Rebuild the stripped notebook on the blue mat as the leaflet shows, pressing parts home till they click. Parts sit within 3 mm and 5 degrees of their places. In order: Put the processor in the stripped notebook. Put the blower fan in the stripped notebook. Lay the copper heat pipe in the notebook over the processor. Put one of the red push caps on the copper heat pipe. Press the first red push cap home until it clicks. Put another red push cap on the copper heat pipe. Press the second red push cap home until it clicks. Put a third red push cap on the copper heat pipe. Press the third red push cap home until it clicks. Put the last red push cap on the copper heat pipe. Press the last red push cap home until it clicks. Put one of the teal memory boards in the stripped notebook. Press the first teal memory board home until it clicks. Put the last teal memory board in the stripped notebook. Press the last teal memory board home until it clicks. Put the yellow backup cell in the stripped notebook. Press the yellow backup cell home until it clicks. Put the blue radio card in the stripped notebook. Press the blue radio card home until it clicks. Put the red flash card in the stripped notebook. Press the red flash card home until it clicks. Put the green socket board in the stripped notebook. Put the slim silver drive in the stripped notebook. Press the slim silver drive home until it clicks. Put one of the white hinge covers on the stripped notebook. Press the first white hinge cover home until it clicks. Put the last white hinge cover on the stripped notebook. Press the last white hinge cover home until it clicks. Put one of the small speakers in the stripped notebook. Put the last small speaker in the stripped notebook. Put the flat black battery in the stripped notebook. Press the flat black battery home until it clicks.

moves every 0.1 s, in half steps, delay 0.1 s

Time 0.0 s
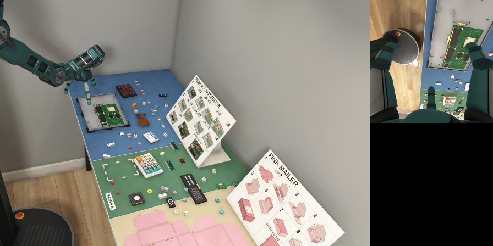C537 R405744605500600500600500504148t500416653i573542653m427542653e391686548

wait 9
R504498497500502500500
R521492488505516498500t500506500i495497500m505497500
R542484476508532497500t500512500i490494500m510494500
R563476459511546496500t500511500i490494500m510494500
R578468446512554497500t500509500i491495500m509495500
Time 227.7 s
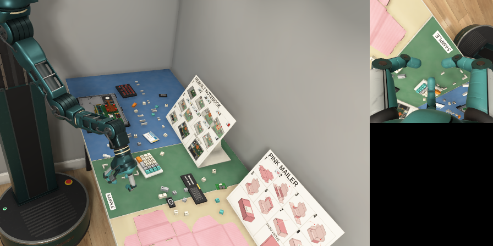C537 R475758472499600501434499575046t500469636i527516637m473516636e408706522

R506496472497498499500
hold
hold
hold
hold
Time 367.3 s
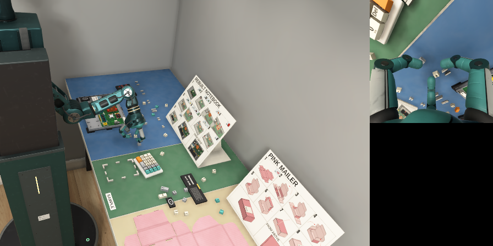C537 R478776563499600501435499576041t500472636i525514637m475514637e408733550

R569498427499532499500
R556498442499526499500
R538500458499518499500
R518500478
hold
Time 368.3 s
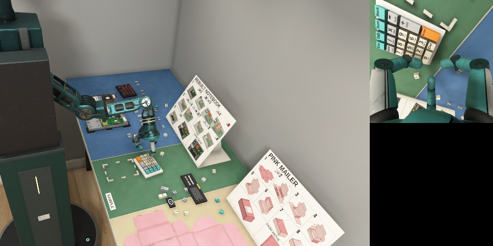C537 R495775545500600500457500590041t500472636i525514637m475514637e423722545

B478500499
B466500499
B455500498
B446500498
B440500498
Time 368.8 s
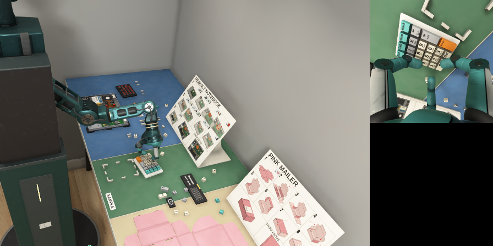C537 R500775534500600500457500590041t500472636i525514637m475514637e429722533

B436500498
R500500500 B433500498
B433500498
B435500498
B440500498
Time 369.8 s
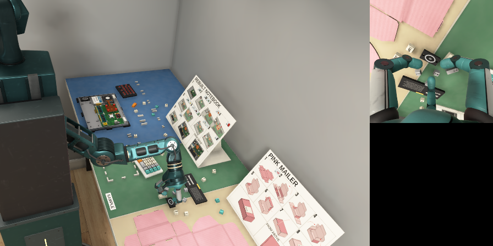C537 R526775476500600500458500591041t500472636i525514637m475514637e455722478

hold
hold
hold
hold
hold
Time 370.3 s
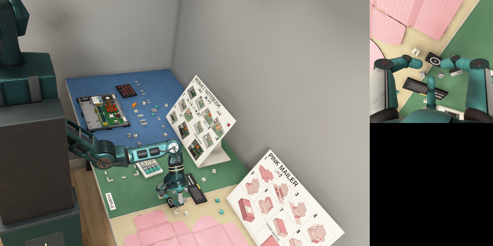C537 R527775475500600500458500591041t500472636i525514637m475514637e456722475

hold
hold
R497504503
R496510501
R497512500
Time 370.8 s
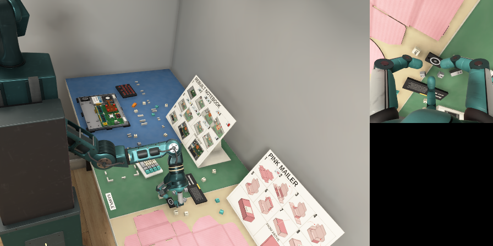C537 R527776474500600500458500591041t500472636i525514637m475514637e456722475

R499510499
R500510500
R500510500
R500506500
hold
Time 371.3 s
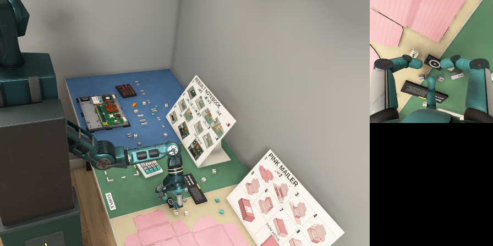C537 R527779474500600500458500591041t500472636i525514637m475514637e455723475

R499502499
hold
hold
hold
R501514501500502500500
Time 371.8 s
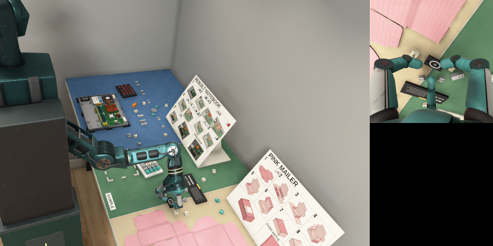C537 R527779474500600500458500591041t500472636i525514637m475514637e455723475

R501528501500504500500
R501530501
R501522501
R500512500
R500506500
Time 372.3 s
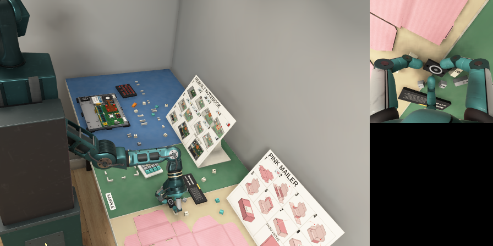C537 R527785474500600500460500592041t500472636i525514637m475514637e456722475

Rt500499501
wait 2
Rt500500501i499499500m501500500
Rt500506498i491495495m508495495
Rt500514494i482489488m518489488
Rt500520488i474485479m526485479
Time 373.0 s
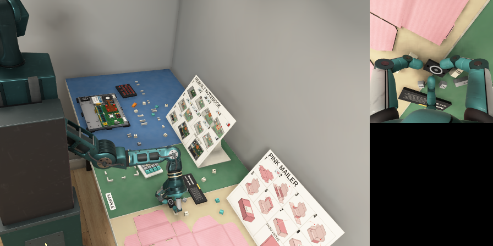C537 R527785474500600499460501592036t500473635i522513636m477513636e456722475

R500502500t500517491i480488485m520488485
Rt500490507i513508510m487507510
hold
Ri514508509
Rt500493504m494504504
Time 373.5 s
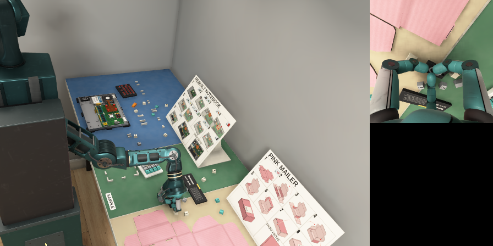C537 R527785475500600500460500592019t500481633i515508633m485509633e456722475

Rt500497501i505503502m497502502
Ri504503503m497502503
Ri504502503
Ri504502503m497502503
hold
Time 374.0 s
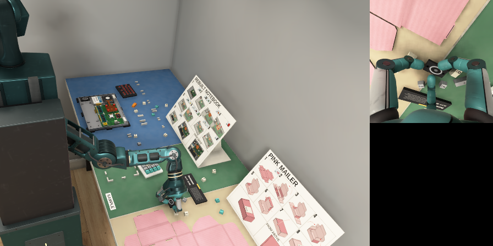C537 R527785474500600500460500592032t500475636i521512635m479512636e456722475

Rt500501500i504502503m500500499
Ri502501502
Ri499499500
Ri498499499
Rt500500501
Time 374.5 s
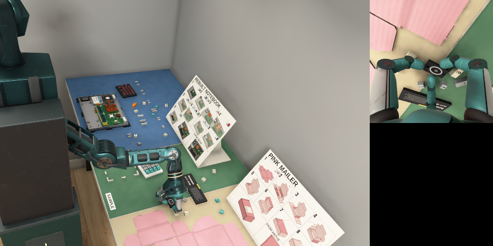C537 R527785474500600500460500592035t500475636i524514638m478513636e456722475

hold
hold
R499506501
hold
hold
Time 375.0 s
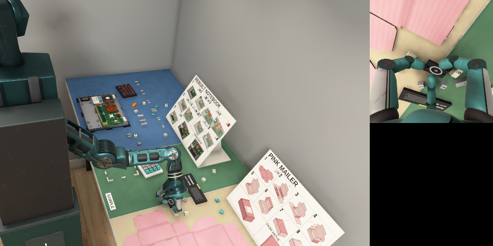C537 R527785474501600499460501592034t500476636i522513637m478513636e456722475

Rt500501500i498499499m501499500
Rt500499500
Rt500502499i496498498m504498498
Rt500504498i493496496m506496496
Rt500506497i492495495m508495495
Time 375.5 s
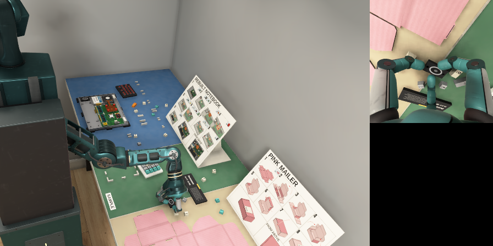C537 R527785475501600499460501592030t500476635i520512636m480512636e456722476

Rt500505498
hold
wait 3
R499494499
R499484499
R500474500
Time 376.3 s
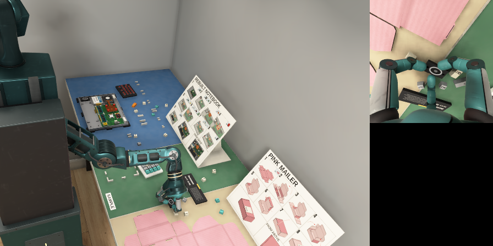C537 R527785474500600500460500592028t500480634i520512636m480512636e456722475

R497470506
R482462522500492500500
R464460541500482500500
R442472561500474500500
R430488577500468500500
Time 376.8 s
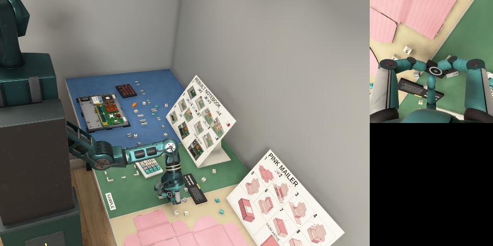C537 R524777479500600500454500589028t500480634i520512636m480512636e452725477

R424498583499466501500
R425500584499466501500
R425500584501468501500
R425500584501466501500
R424500583501466501500
